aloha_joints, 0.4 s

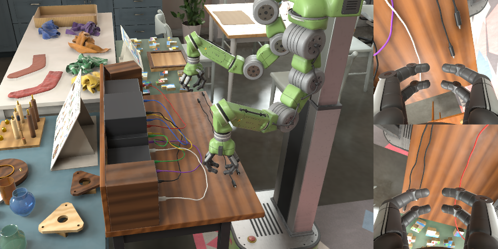R joints 18 -30 58 90 108 162 68, 379 -295 112, 0 1 -100, 93 36 0, 21, tips 18 -18 130, 18 19 130, -18 18 131, -18 -18 131. L joints 21 -18 40 94 107 160 64, 389 326 82, -2 3 -100, -92 39 3, 21, tips 19 18 130, 18 -19 130, -18 -18 131, -18 18 130. Torso joints 739. Base. Camera 735 1472 1022, -15 -84 -53, -98 18 1
[0.369, -0.306, 0.698, 1.642, 1.872, 2.794, 1.124, 0.16, 0.019, 0.018, 0.130, 0.018, -0.019, 0.130, -0.018, -0.018, 0.131, -0.018, 0.018, 0.130, 0.320, -0.524, 1.009, 1.569, 1.877, 2.835, 1.189, 0.17, 0.018, -0.018, 0.130, 0.018, 0.019, 0.130, -0.018, 0.018, 0.131, -0.018, -0.018, 0.131, 0.739, 0.000, 0.000, 0.000]

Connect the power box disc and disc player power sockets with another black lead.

[0.461, -0.404, 0.632, 1.827, 1.853, 2.844, 1.306, 0.16, 0.019, 0.018, 0.130, 0.018, -0.019, 0.130, -0.018, -0.018, 0.130, -0.018, 0.018, 0.130, 0.560, -0.479, 0.839, 1.677, 1.923, 2.772, 1.300, 0.17, 0.018, -0.018, 0.130, 0.018, 0.019, 0.130, -0.018, 0.019, 0.130, -0.018, -0.018, 0.131, 0.739, 0.000, 0.000, 0.000]
